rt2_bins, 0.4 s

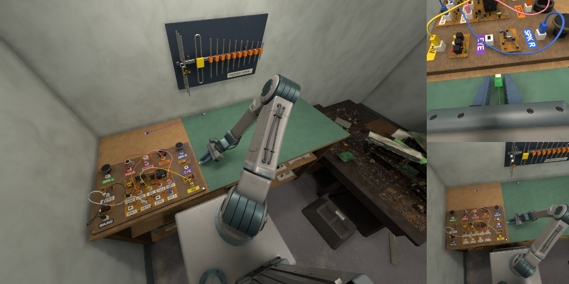R 423 19 20, 1 79 -61, 100 -2 0, 23. Base. Camera -6 122 745, 58 -23 -78, -37 -93 0

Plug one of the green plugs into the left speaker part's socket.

0 128 128 127 129 130 128 255 128 128 128
